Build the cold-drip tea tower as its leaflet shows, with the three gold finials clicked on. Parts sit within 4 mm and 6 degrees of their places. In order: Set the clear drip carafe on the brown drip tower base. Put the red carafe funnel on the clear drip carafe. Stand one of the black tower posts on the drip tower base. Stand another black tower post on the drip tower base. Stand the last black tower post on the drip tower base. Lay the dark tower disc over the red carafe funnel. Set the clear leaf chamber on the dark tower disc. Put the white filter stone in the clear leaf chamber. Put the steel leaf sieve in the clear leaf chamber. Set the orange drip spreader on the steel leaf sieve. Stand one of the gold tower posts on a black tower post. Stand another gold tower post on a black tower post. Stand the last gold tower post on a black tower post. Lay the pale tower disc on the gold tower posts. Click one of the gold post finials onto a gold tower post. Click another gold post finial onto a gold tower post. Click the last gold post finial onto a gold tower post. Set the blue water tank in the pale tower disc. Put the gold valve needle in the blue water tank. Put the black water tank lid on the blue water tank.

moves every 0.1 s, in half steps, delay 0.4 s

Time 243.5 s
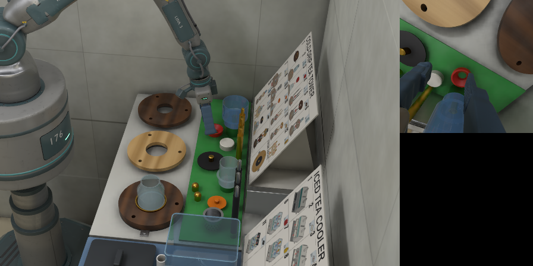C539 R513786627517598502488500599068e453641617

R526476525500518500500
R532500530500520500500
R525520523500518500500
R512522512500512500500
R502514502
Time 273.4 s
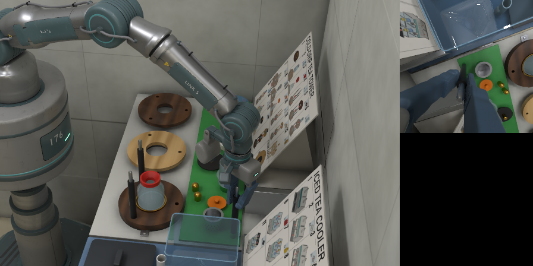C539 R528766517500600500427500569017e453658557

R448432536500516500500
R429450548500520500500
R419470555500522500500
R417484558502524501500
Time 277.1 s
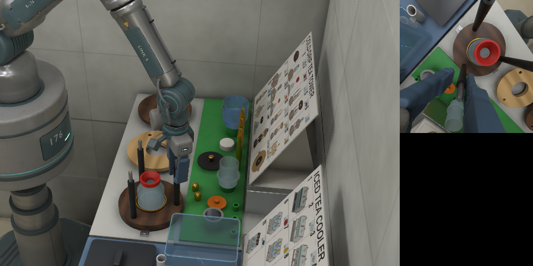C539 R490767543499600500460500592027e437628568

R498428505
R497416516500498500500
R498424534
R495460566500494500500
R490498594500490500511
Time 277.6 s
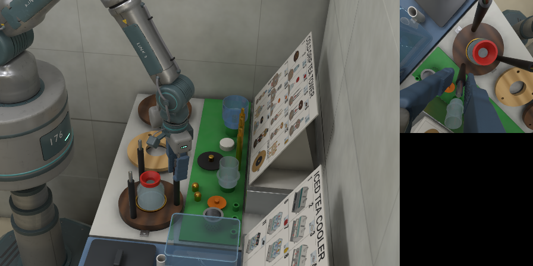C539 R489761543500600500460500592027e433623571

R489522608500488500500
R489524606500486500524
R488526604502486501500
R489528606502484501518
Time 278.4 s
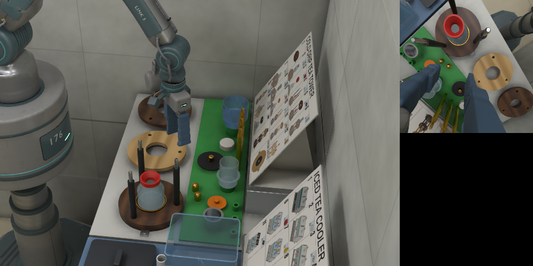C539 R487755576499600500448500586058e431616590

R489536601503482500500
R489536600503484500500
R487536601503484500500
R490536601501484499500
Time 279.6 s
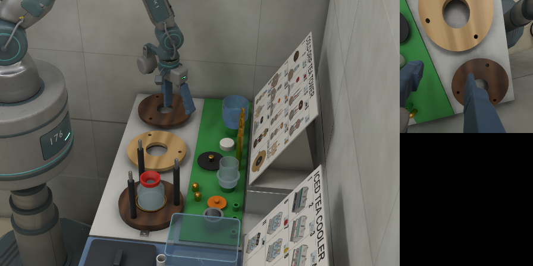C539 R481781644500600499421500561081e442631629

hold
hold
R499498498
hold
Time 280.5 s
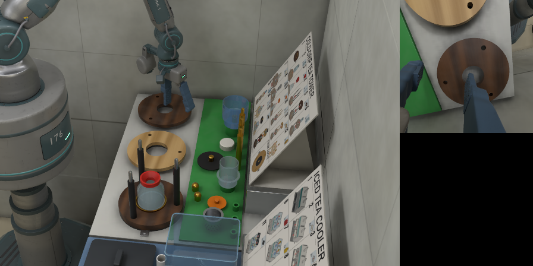C539 R480786651500600501420499559081e444635634

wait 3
R498520501499500498500
R501540502
R500546500
R499538498
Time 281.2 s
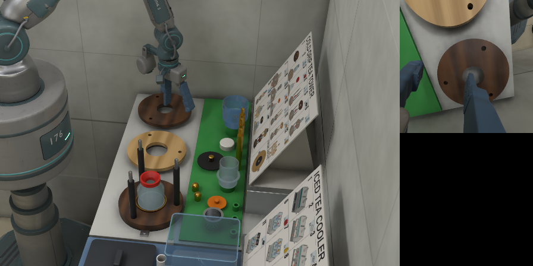C539 R480786650500600501420499559081e444635634

R500530497
R502522496
R500512497
R499502498
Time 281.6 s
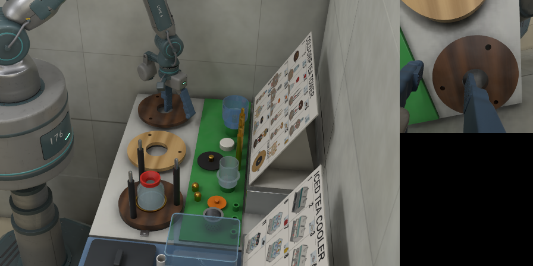C539 R480795651500600500419500559081e448642636

hold
R497496500499500498479
hold
R497496500500500500500
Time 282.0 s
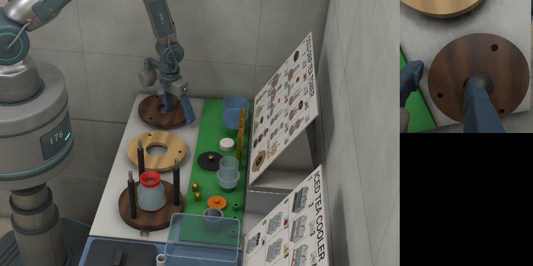C539 R481799650500600500420500559081e450645637

hold
R499498498
hold
R499498498500500500490
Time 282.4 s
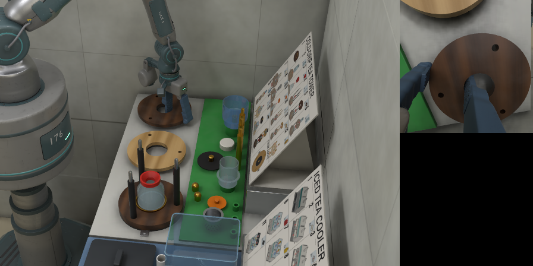C539 R481798650501600500420501559067e450645637

hold
hold
hold
hold
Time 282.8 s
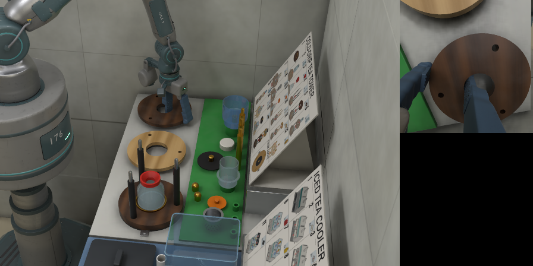C539 R481798650501600499420501559067e450645637

R498476497
R497454492
R497436472
R496428454
R496424434
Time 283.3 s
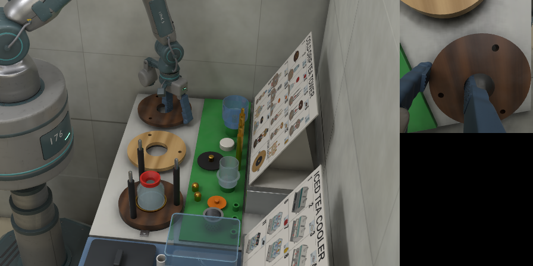C539 R481797650500600499420501559067e449644637

R495428422
R495432415
R495436412
R496438409
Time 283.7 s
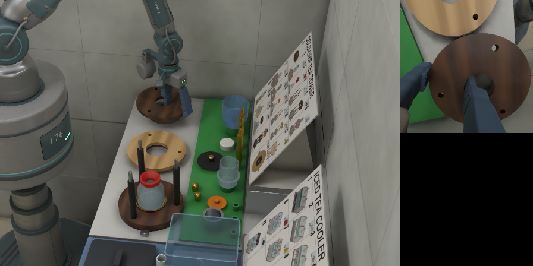C539 R481783641501600500420501559067e444632628

R494440408
R496442406
R495446405
R495448405498500501500
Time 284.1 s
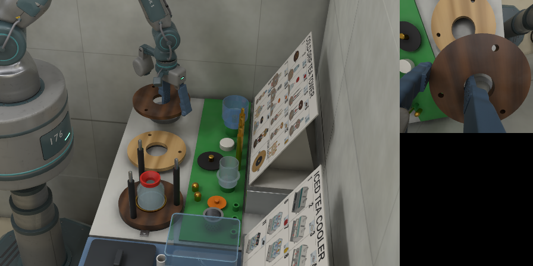C539 R480768620501600500420500559067e437621614

R495450402
R495452402
R494454400
R494456400
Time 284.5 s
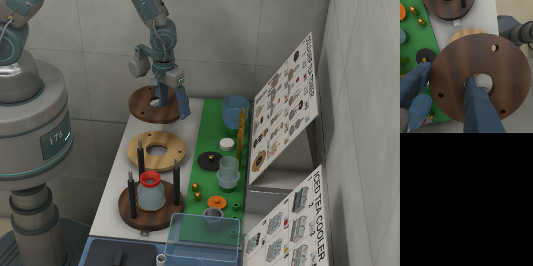C539 R479759603501600500419500559067e429614602

R496458399
R496462396
R497468394
R497474394
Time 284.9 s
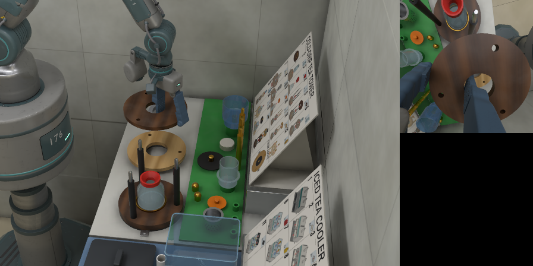C539 R478749582500600500419500559067e421609592

R497482394
R496500396
R496520406
R497536435
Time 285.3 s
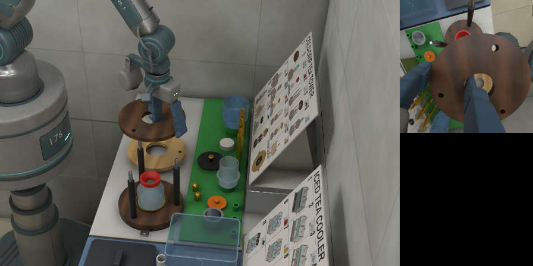C539 R478743560500600500419500559067e417608583

R498542467
R499528488
R499508498500498500500
hold
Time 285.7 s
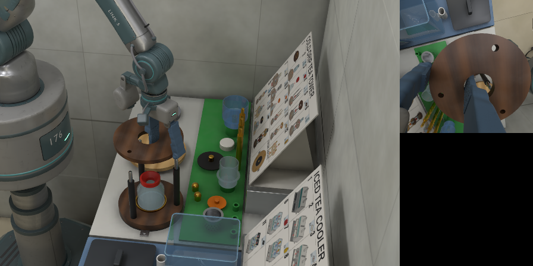C539 R477746541500600500419500559067e420612573

R498496501500500500500
hold
hold
hold
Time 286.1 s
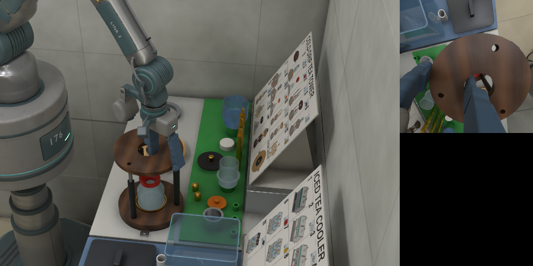C539 R477750539500600500419500559067e422614571

hold
R500498503
R501498504
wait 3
R497500500
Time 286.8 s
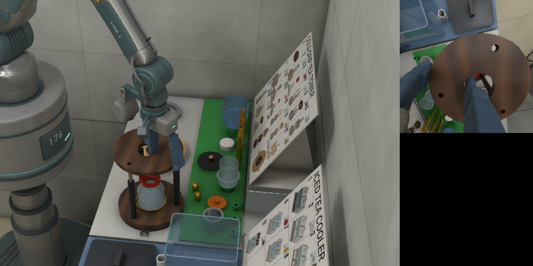C539 R477750540500600500419500559067e422615571

R497506500499500498500
R497508500
R497508500
R500508500
R500508500
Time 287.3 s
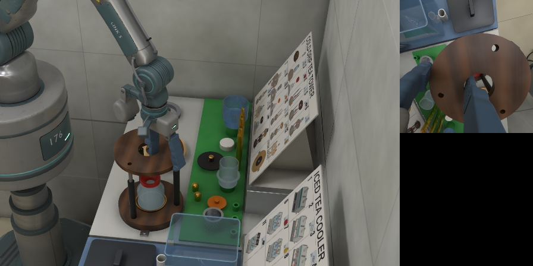C539 R477751539501600499419501559067e423615571

R498508501
R497506502
R498504501
hold
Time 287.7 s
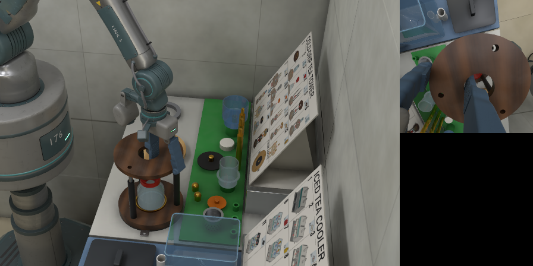C539 R477754539501600499419501559067e424616570

hold
hold
R497506502
R497518502
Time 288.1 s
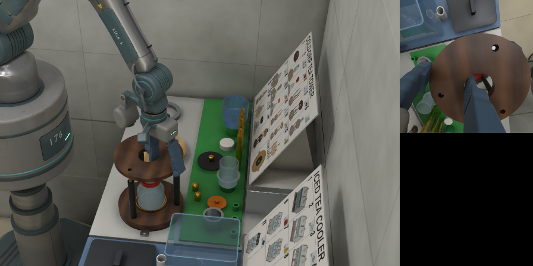C539 R477755539501600499419501559067e425617569

R498526501
R498524501
R498516501
R498510501
hold
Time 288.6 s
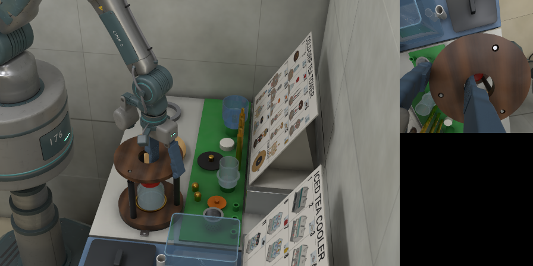C539 R477758539501600499419501559067e427619568

hold
hold
R498498501500500500510
R498498501500500500508
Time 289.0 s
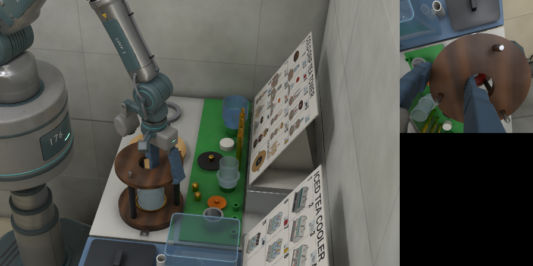C539 R477762539501600499419501559067e428620567

hold
hold
hold
R497496502
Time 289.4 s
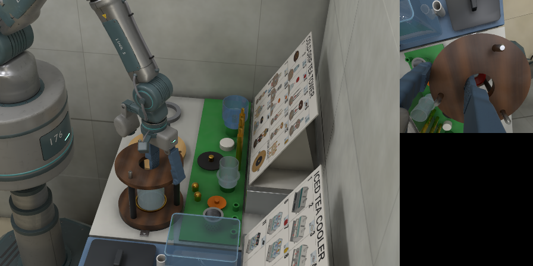C539 R477762539501600499419501559075e428620567

R495490504
R496466505
R502438506500502500500
R526428519500508500500
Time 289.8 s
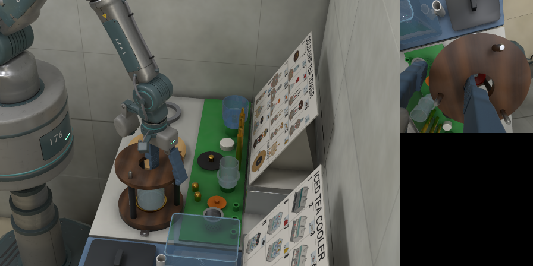C539 R477762539501600499419501559075e428620567

R554440537500514500496
R577464552500520500500
R588486558501522502493
R588504558501524502500
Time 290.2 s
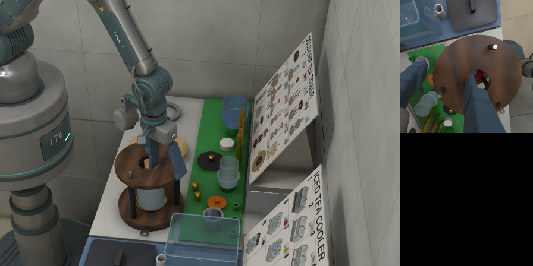C539 R478754540501600499420501560075e424615571

R588514557500526500500
R585524559501528499500
R584532556501526498500
R578544553501524498500
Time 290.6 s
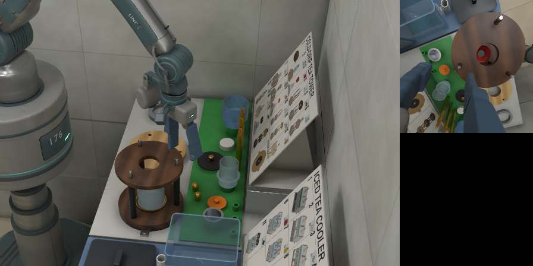C539 R494747551500600499430500571068e431619577

R573552549501522498500
R553554536501516498500
R532552521499510497500
R511534508500506496500
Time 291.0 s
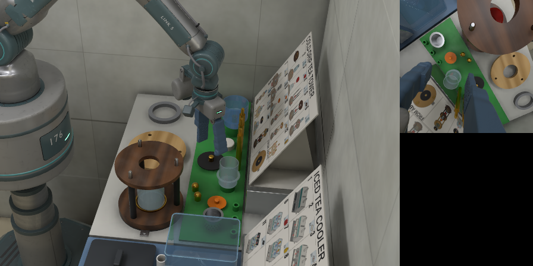C539 R513753563499600499445500583068e444630582

hold
R498498499501500498500
hold
hold
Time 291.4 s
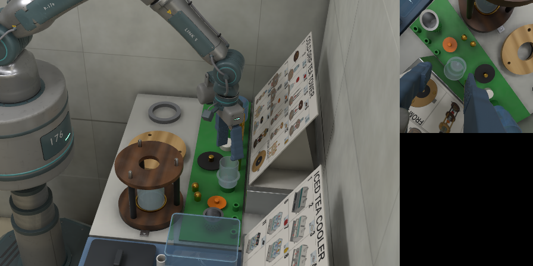C539 R523765570499600499454500589068e452639584

hold
hold
hold
hold
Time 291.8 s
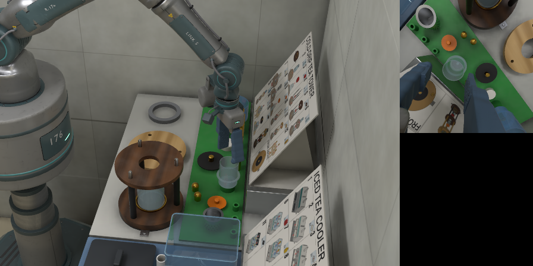C539 R523766570500600500455500589068e452639584

R497496496
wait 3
R498522499
R499546497
R497554496
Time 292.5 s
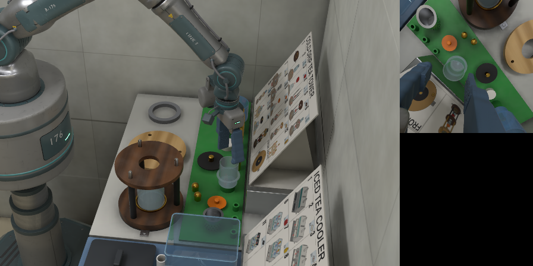C539 R523766569500600500455500589068e452639584

R499544497
R497534496
R500524496
R499512497
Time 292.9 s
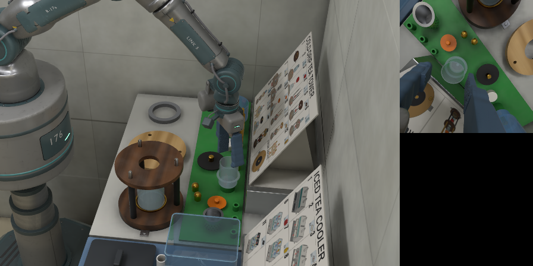C539 R523772569500600500455500589068e455644583

R498502499
hold
R498498499500500500482
R498498499
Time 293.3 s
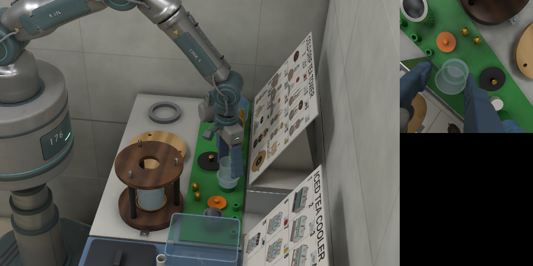C539 R524779568500600500455500589068e457648582

hold
hold
hold
R497496501501500498493
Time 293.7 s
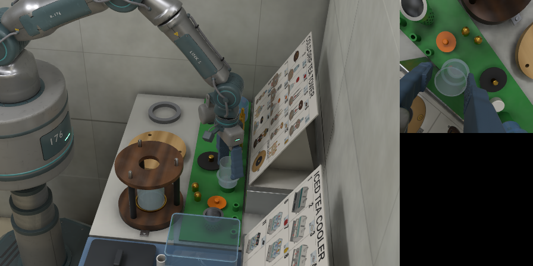C539 R524780568500600500455500589055e457648582

R497496501501500498504
hold
R498498499
hold
hold
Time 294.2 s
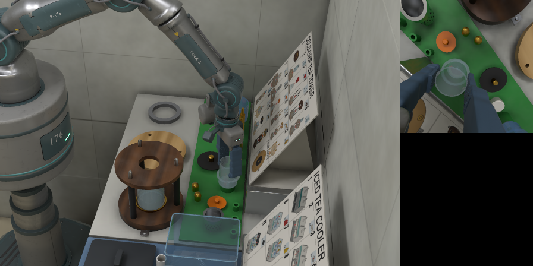C539 R524780568500600500455500589054e457648582

R498476499
R496452498500498500500
R485426494500492500500
R470414489500484500500
R456410481500476500500
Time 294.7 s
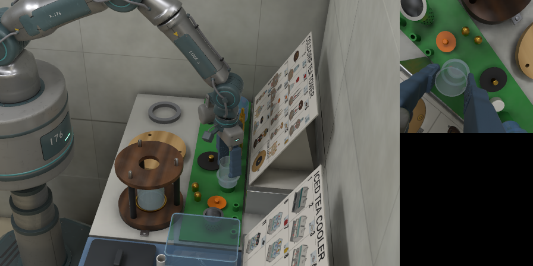C539 R524778568500600500455500589054e457647582

R444414476501472503500
R437420472501468503500
R431426471499464502500
R429432472500464500500
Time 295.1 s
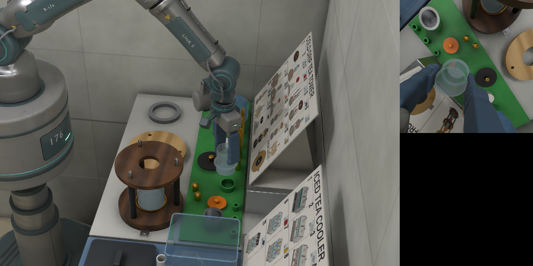C539 R517760565501600500443500582054e448634582

R432438473500464500500
R434442471500464503500
R431446470500464503500
R427448467498464501500
